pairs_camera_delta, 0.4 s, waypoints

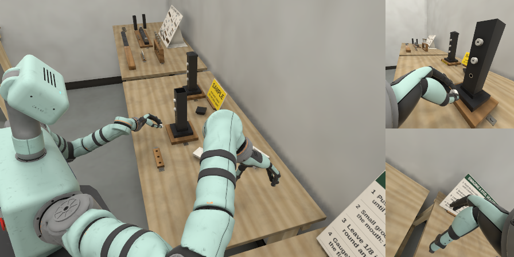R 159 134 671, 0 79 62, 100 2 -1, 81, tips 13 -10 103, 18 89 104, 3 90 105. L -160 -18 1242, 80 38 47, 8 69 -72, 10, tips 13 -28 105, 18 -50 105, 3 -52 106. Base. Camera 850, 1 -79 -61

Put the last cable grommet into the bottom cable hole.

R: position x=+0 y=+0 z=+0 thumb thumb_x=+0 thumb_y=+0 thumb_z=+0 | L: position x=+18 y=-14 z=+10 rotation rx=+0.5 ry=+6.9 rz=-16.4 grip=-10 thumb thumb_x=+0 thumb_y=-14 thumb_z=-5 index index_x=-1 index_y=+6 index_z=-2 middle middle_x=+1 middle_y=+6 middle_z=-3 | base forward=+0 left=+0 turn_left=+0.0
